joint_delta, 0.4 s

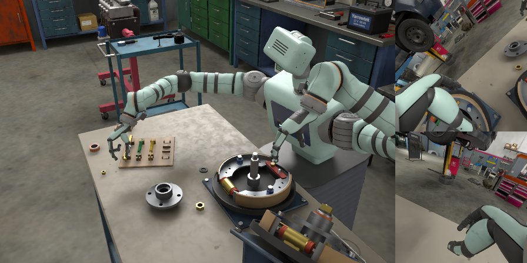R joints 90 66 -61 77 97 -61 71, 718 -235 98, 8 45 -89, 98 -19 0, 14, tips 13 21 104, 13 58 105, 6 37 62. L joints 114 97 -49 118 140 -119 92, 444 280 300, 0 1 -100, -100 0 0, 81, tips 13 10 103, 18 -89 104, 3 -90 105. Torso joints 138. Base. Camera 1031 804 814, -45 -73 -51, -84 54 -3

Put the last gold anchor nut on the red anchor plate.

R456450530317514574393501t500500500i500500500m500500500 B500500500
